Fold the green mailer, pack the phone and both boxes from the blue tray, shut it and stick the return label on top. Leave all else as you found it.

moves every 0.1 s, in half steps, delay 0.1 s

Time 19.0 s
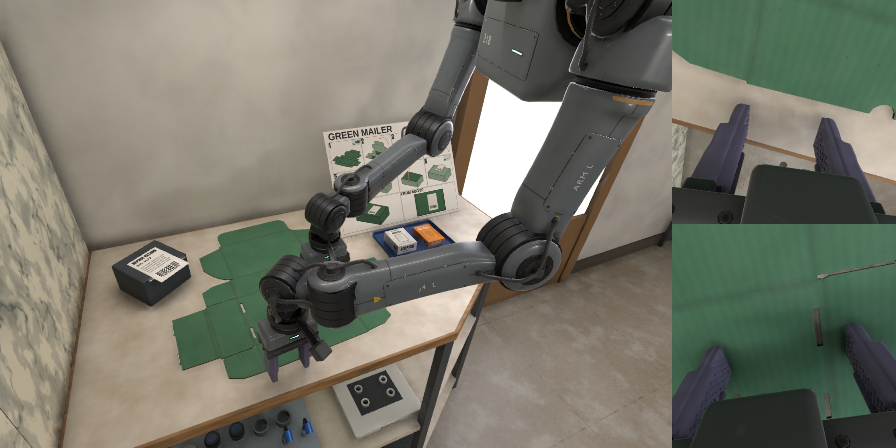C534 R497661424496600507589500545094e562586482 L485660364499600500586501551068e572588366

L502514498
L500512498
hold
hold
L504508498
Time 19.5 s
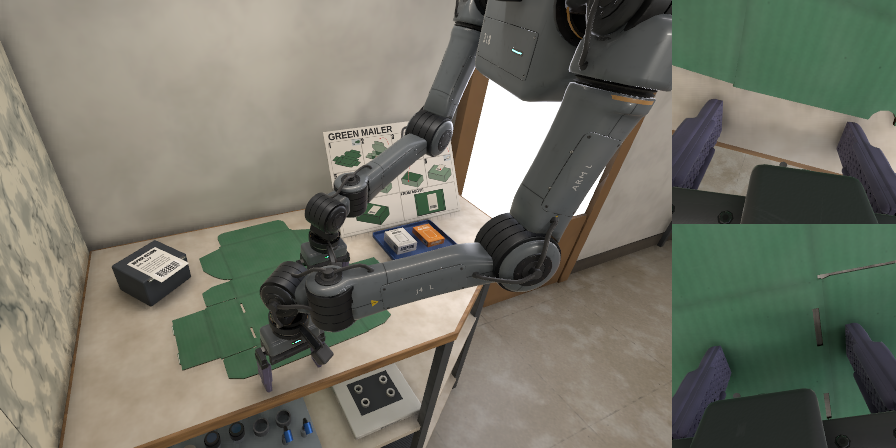C534 R497661424496600507589500545094e562586482 L485663364500600500585500552094e572588365

hold
L504508500
L502506504
L499504508
L497504512
L496504515500502500500
L495504511
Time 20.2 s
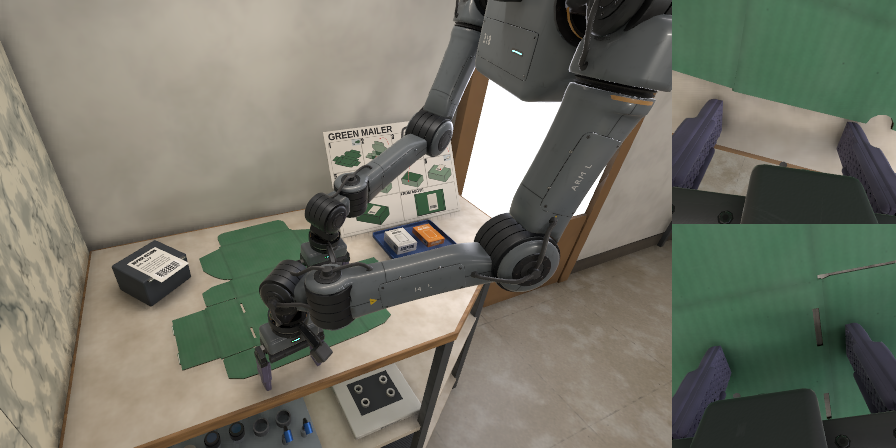C534 R497661424496600507589500545094e562586482 L485663365500600500586500552093e571588365

L495502511
L495500513
L495498511
L495494511
L497490510
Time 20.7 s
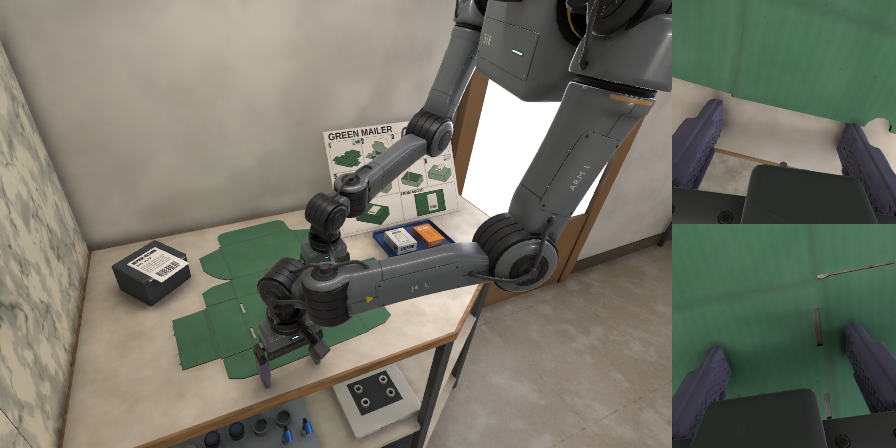C534 R497661424496600507589500545094e562586482 L484662366501600499586500551093e570588365

hold
hold
L497498510
hold
hold
L497494510
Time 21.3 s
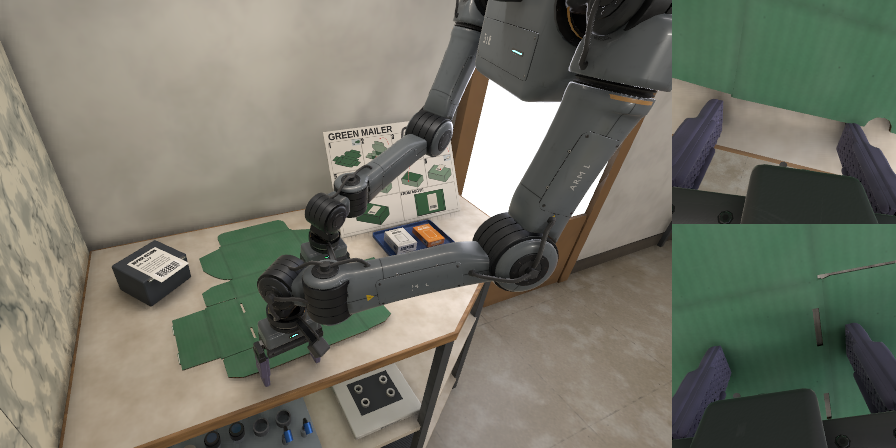C534 R497661424496600507589500545094e562586482 L484661366501600498586500550093e571588365

L495490511
L495490513
L495490511
L497490510
L497492508
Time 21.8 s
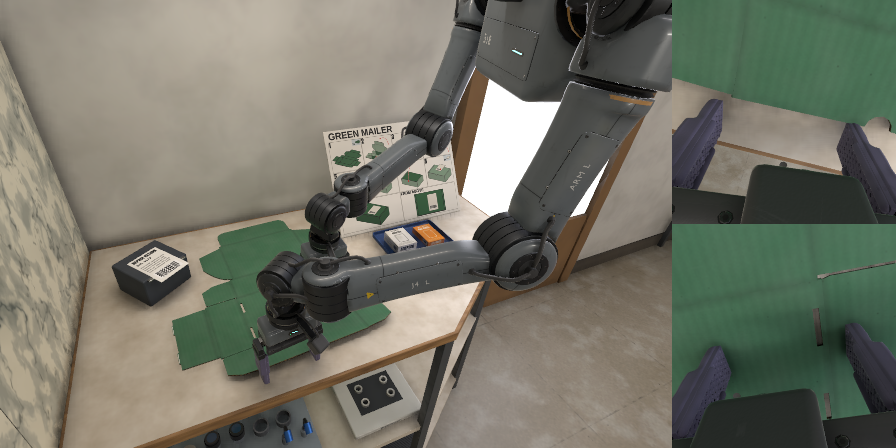C534 R497661424496600507589500545094e562586482 L484659366501600498587500550093e571588366

L502498500
L508506485
L510514481
L505518489
L502516496
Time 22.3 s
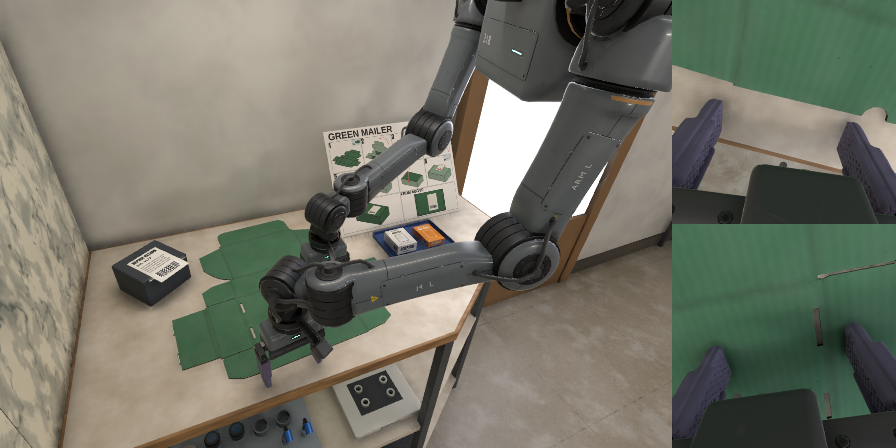C534 R497661424496600507589500545094e562586482 L485661365500600500586500551094e572588366

L500510498
hold
hold
hold
L506498501500508500466
L508496503500516500500
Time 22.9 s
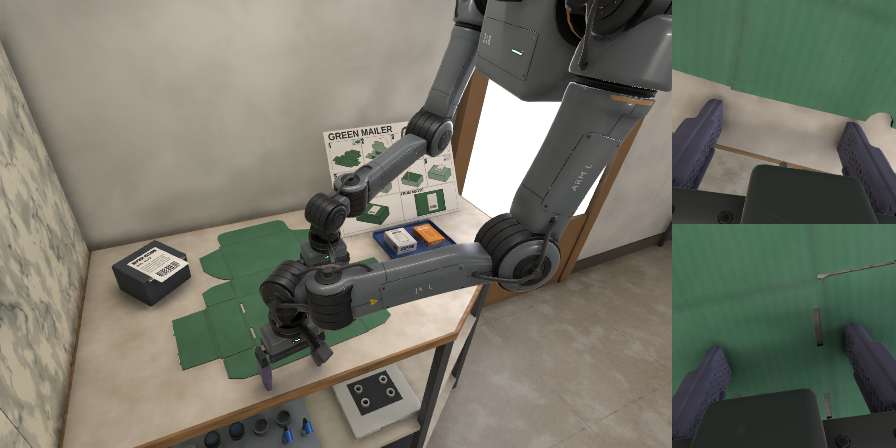C534 R497661424496600507589500545094e562586482 L485662365500600500586500551094e572588365

L506498501500516500500
L500500498500514500500
L500502498
L500504498
L498504502500502500500
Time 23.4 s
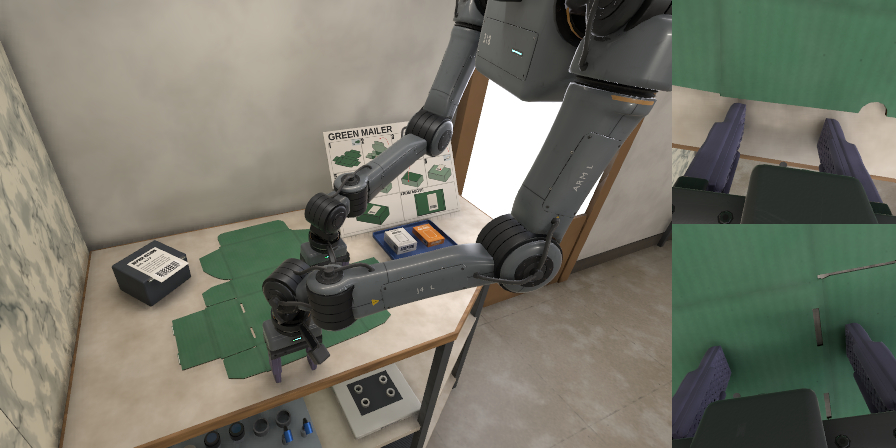C534 R497661424496600507589500545094e562586482 L486662366500600500591500540060e572588365

L496504504
L495504509
L497502510
L499500506497500506500
L499496506493500513500
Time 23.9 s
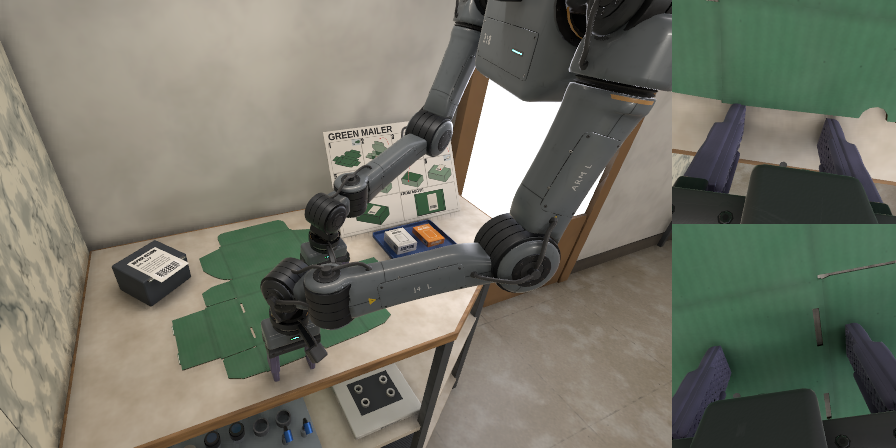C534 R497661424496600507589500545094e562586482 L485662367500600499592501540060e572588364

L499496506496500515500
L499496508497498512500
L499498508499492508500
L500498504500484504500
L500496504502482500500
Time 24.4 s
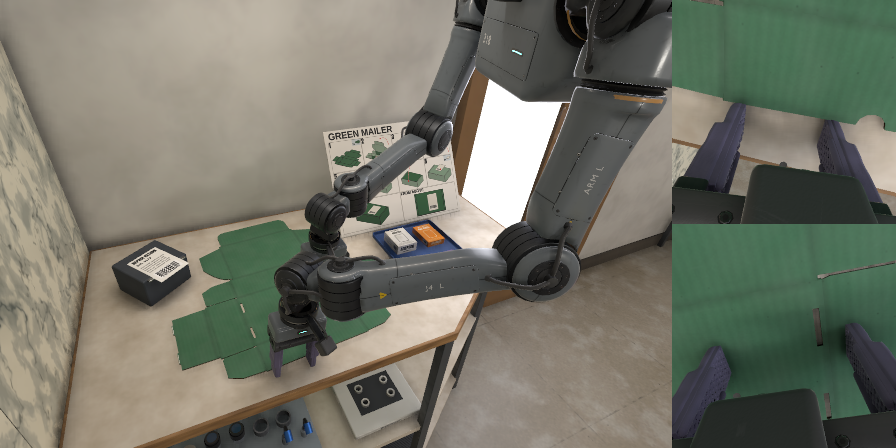C534 R497661424496600507589500545094e562586482 L486661367491599495589511544060e577588361

L499494506504486496500
L497490508506492495500
L495486509506498495500
L493478513506498495500
L492472515508498495500
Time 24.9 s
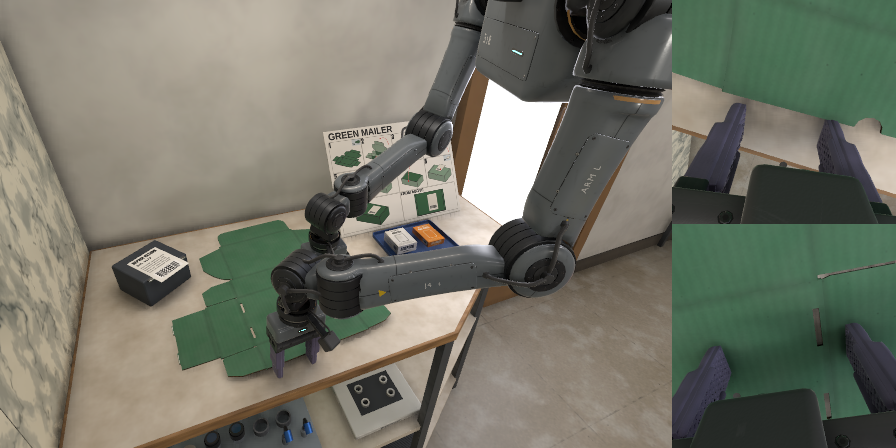C534 R497661424496600507589500545094e562586482 L486659367496600496586506551059e575589365

L488470521508498495500
L488470523508498495500
L490480521506498497500
hold
hold
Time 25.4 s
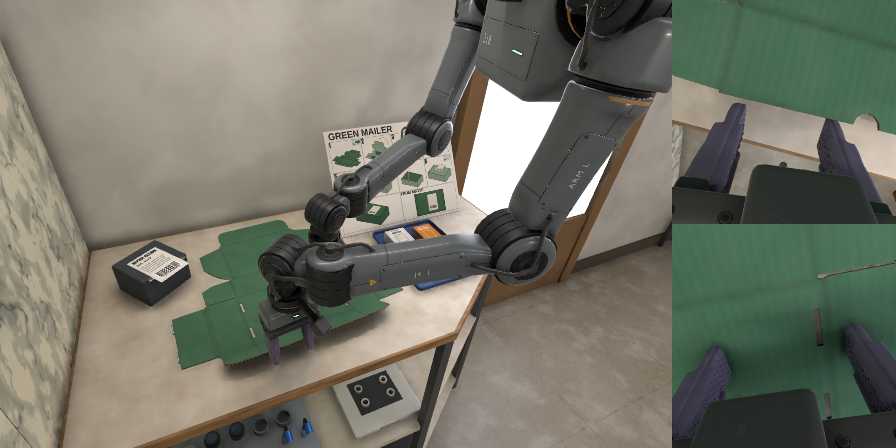C534 R497661424496600507589500545094e562586482 L485653370501600499586500551059e572588370

hold
L493498511509498491500
L491496513512500485500
L488490517511508489500
L488488519506512495500
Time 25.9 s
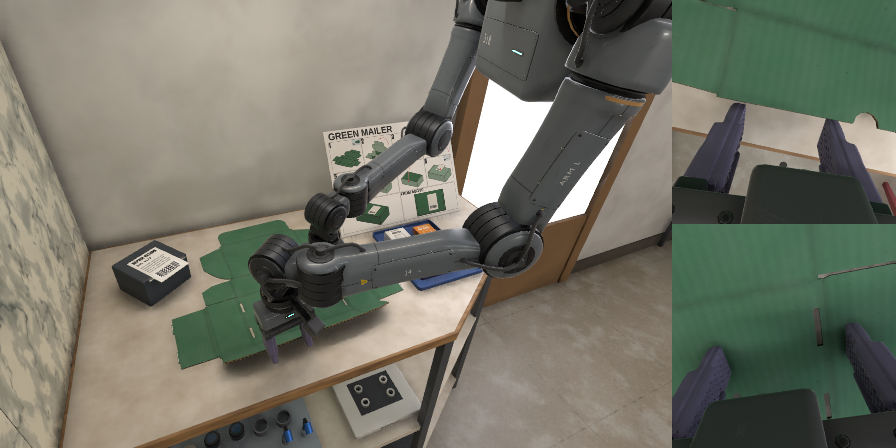C534 R497661424496600507589500545094e562586482 L484652371509600504587491549060e566587374

L488486519500512502500
L488486521499508508500
L487488526497500512500
L485492530495492513500
L484500534497488510500
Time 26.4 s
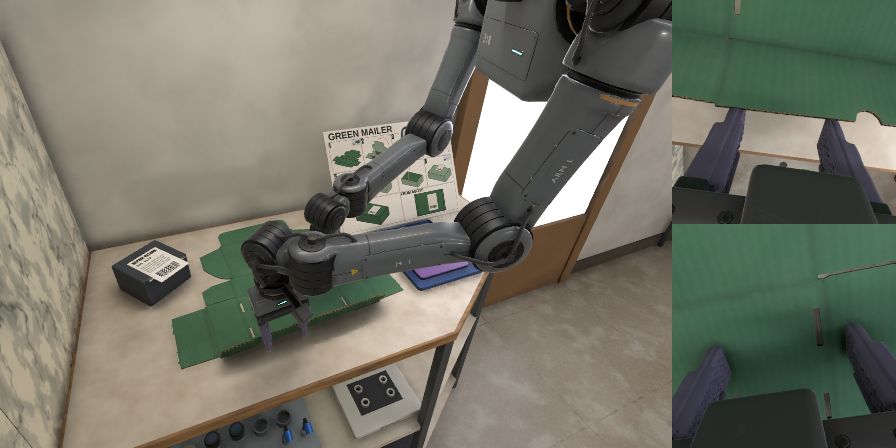C534 R497661424496600507589500545094e562585482 L481649376504600501590495544060e566587374

L484508538499486506500
L484508538498490504500
L484508534
L485512530
L485512528
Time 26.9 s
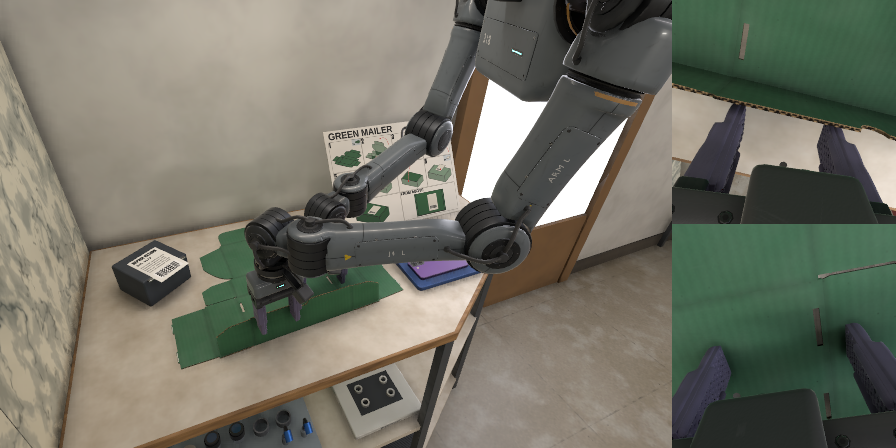C534 R497661424496600507589500545094e562586482 L476650385500600499586500551060e563586374

L488514523
L492512517
L497510508
L498504500502498502460
L497494476503500506460
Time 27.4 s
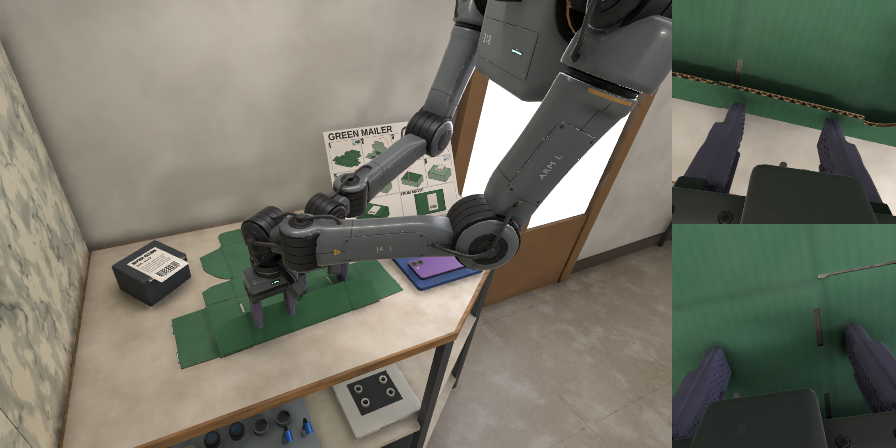C534 R497661424496600507589500545094e562585482 L474653390500600500586500551060e561585374

L498486448503502510460
L498490422503502514500
L493502412504504518460
L477522420504504520470
L461538434506504519500e490494467
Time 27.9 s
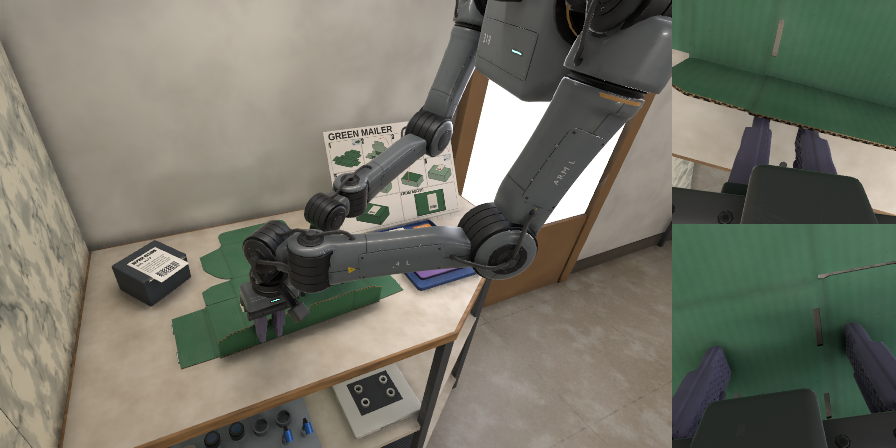C534 R497661424496600507589500545094e562586482 L472652373488599504587509549020e566587367

L453542453506504515500e473488473
L455540471503502512500e467486475
L472524485501502508500e478492486
L491508493
hold
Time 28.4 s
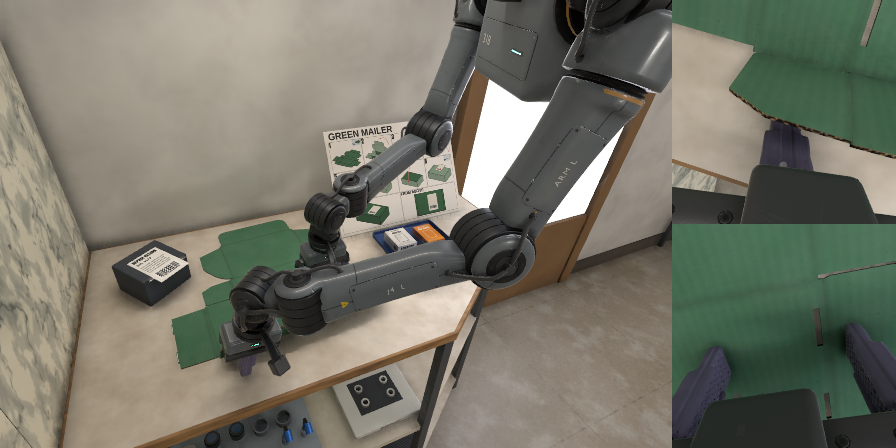C534 R497661424496600507589500545094e562586482 L462661364477597508587517547000e560584362

hold
hold
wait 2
L489500509
L476500519
L472498519
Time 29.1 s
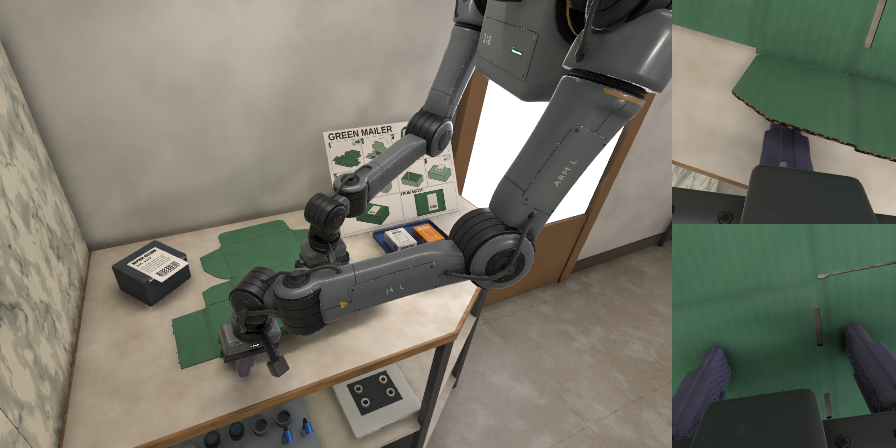C534 R497661424496600507589500545094e562586482 L460661366477597508587517547000e557583363

L477498514502500498500
L478498520502502496500
L477498527501502494500
L483498528503502488500
L491498527506502483500
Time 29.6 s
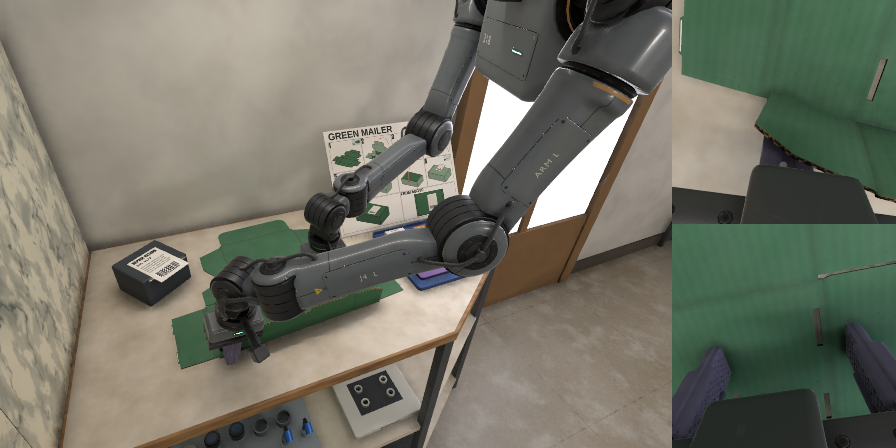C534 R497661424496600507589500545094e562586482 L453661373481598510588512546000e547578366

L493498527508502481500
L499498532506504479500
L513498547495504476500
L528498559485502473500
L538500554480500480500
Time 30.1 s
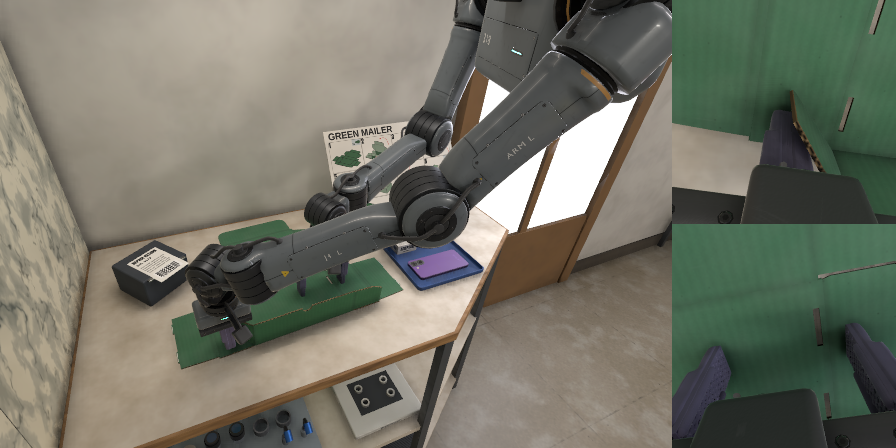C534 R497661424496600507589500545094e562586482 L454660383501599511590494544000e534569373

L542500538478500486500
L547504523485500494500
L544504515494500501500
L549506503496500500500
L544506493496500500500
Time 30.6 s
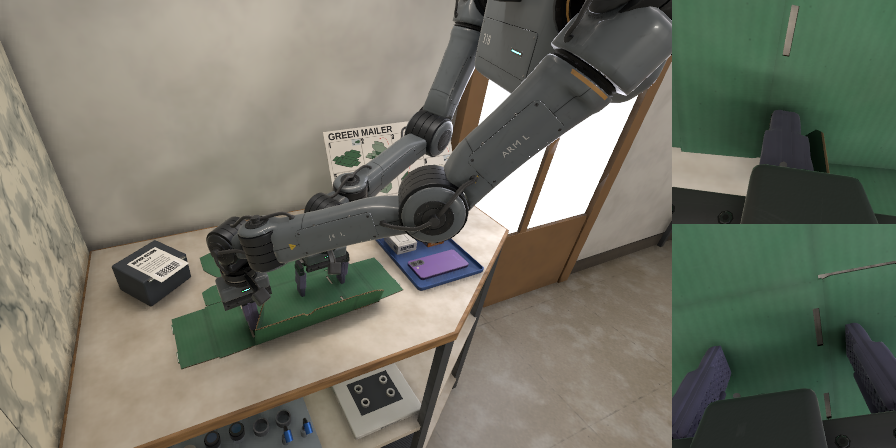C534 R497661424496600507589500545094e562586482 L465660392509600498589493545000e545577376

L531504491
L523502487
L513500491500500500500
L508502495
L497498510
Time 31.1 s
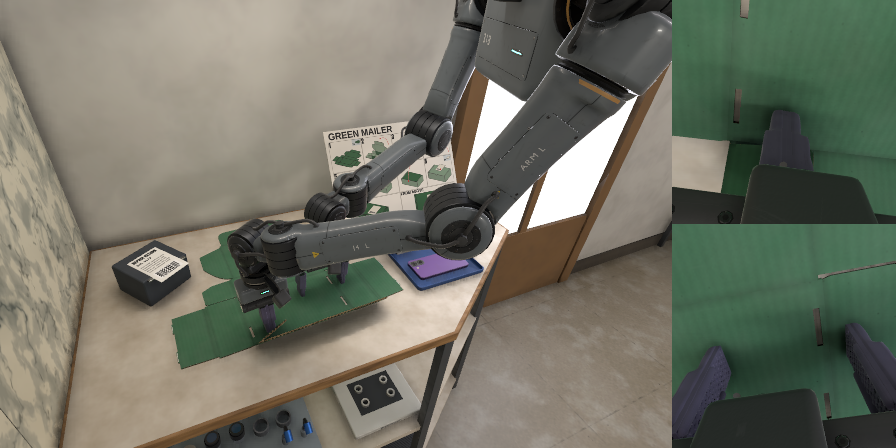C534 R497661424496600507589500545094e562586482 L471661390508600497589494545000e551581374

L487496528
L477494547
R504528504 L475494551
R504518502 L485496532
R506504501502500502460
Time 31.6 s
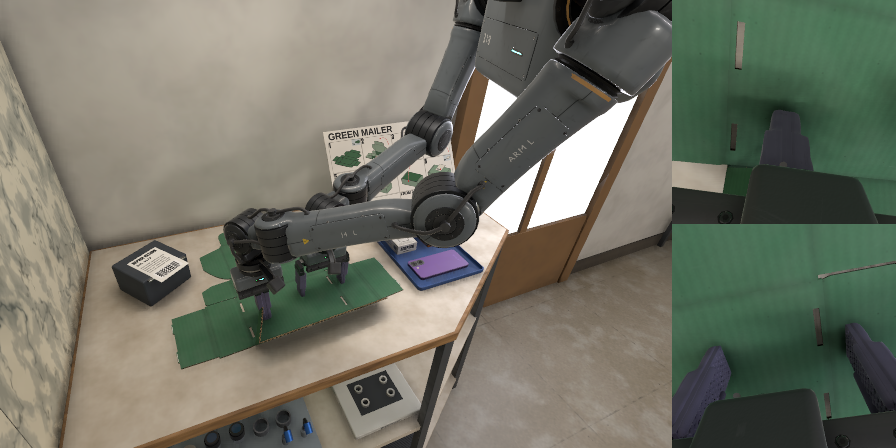C534 R497661424496600507589500545094e562586482 L466660401508600497589494545000e544576379

R527488507498500504460 L502500498
R554476512497500508460 L501500506500500502540
R574480514495498513500 L495496531505500510540
R585490507493498513460 L489492547508500515540
R591496502493498513460 L493494533505500512540
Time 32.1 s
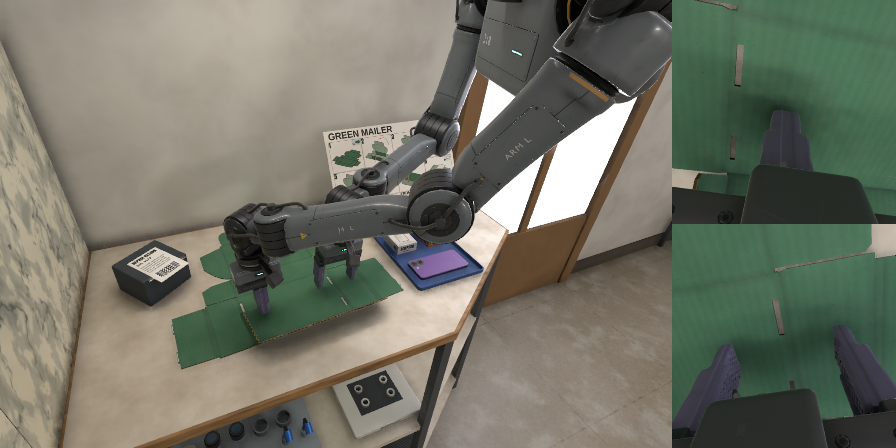C534 R510657426489599504589508545061e573590495 L465658405504600499589497545009e546578381

R590496498495498513460 L497500510502500504540
R587496491495500511460 L498512498500500502540
R583498483495500509500 L500520498500500500540
R572504460497498506500 L502520498500500500535
R558506437 L500518500
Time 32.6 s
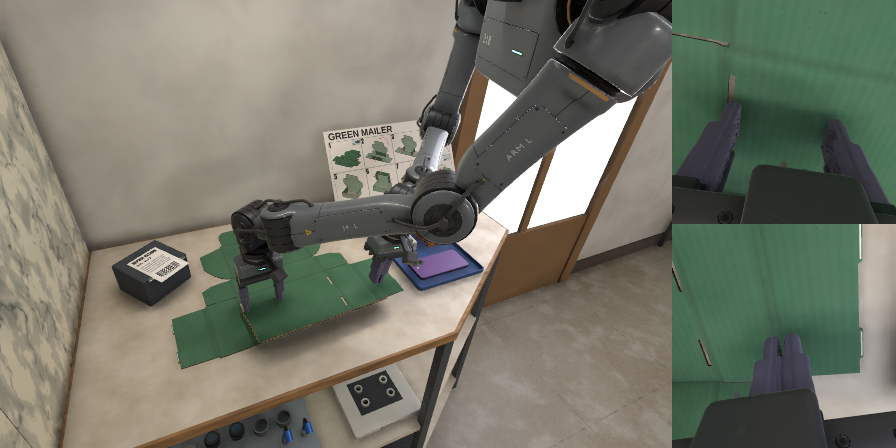C534 R534656423478598499587520545000e573589507 L465661408500600500589499545081e546578381

R541504429498500500500 L498516496
R530504440 L500518498
R517504468 L502518498
R507502489
hold
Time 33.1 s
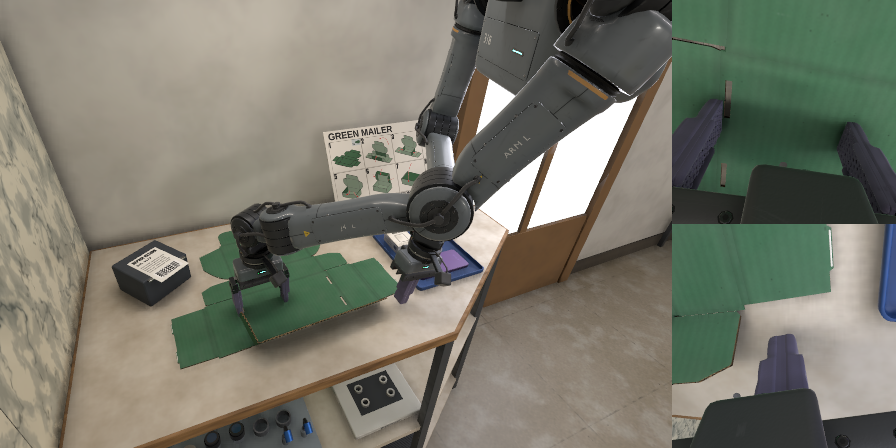C534 R543657409478597498587521545000e571589497 L464662408500600500590500545094e545577381

R500500502500500500500
R500500498
R508504479
R509508457
R478510448
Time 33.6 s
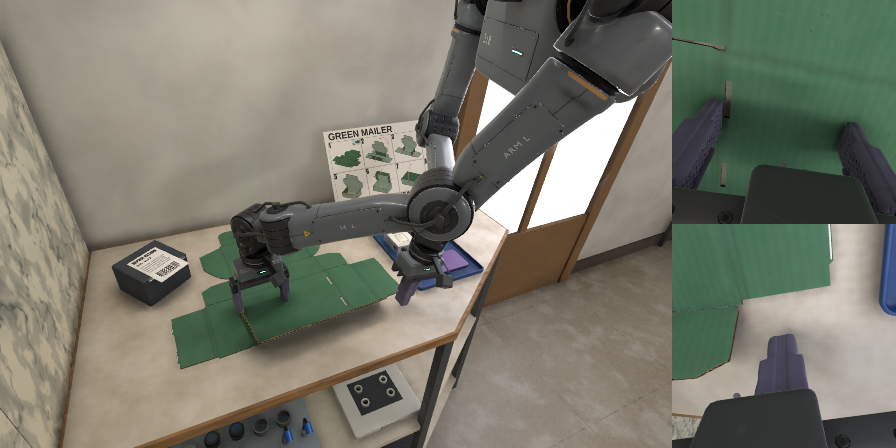C534 R544658406478597498587521545000e571589492 L464662408500600500590500545094e545577381

R445512452
R436510465
R447506477
R474504501
R498500518
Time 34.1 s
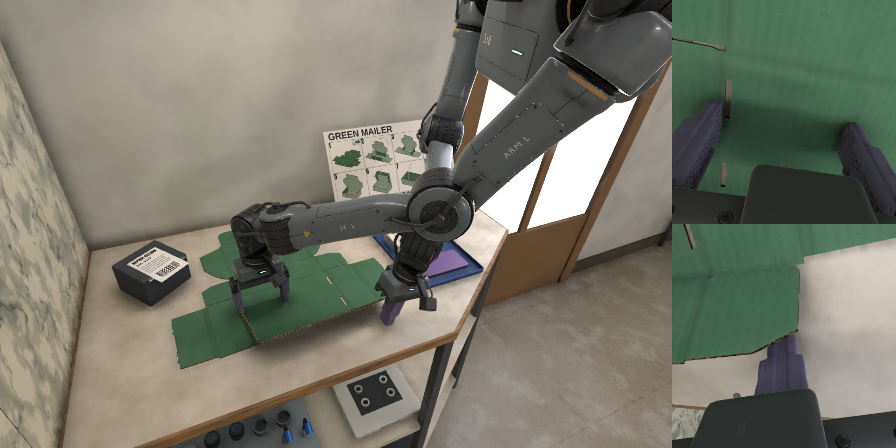C534 R531661396478597498587521545000e570587481 L464662408500600500590500545094e545577381

R509496531
R510494533
R502492542e497504545
R493490549
R476490555498502498500
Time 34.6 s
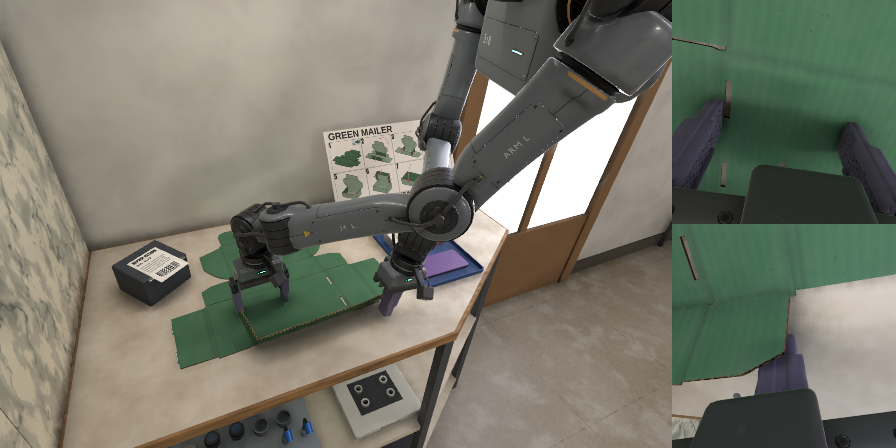C534 R532659405478597498587521545000e570589493 L464662408500600500590500545094e545577381

R459492553493500495500
R434494543489500495500
R418496527485500494500
R422498508485500494500
R439502494487500495500
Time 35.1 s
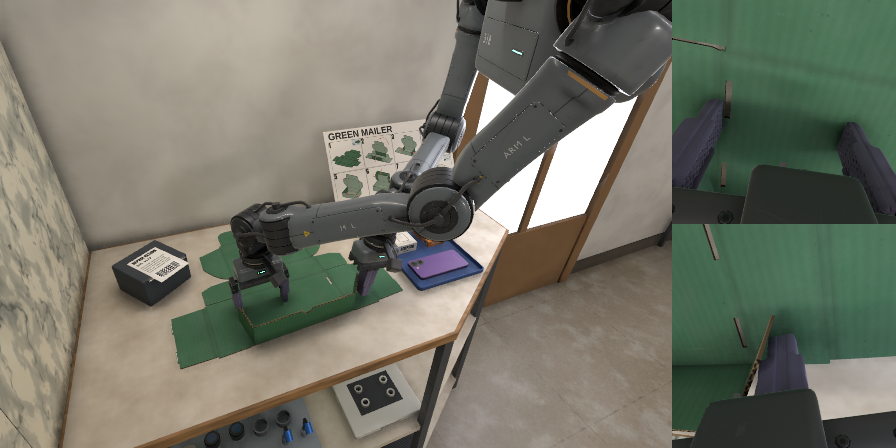C534 R516657416483598489588521543000e578590494 L464662408500600500590500545094e545577381

R452504483492500497500
R461508476
R467514469
R476518466498502500500
R487512471
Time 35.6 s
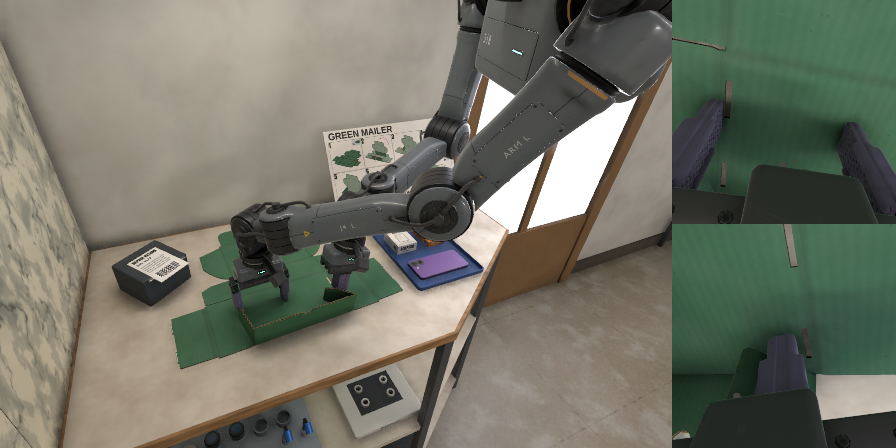C534 R505660409485598484588521542000e573588483 L464662408500600500590500545094e545577381

R494504481
R497500486
hold
R493498509
R485496528e498504518
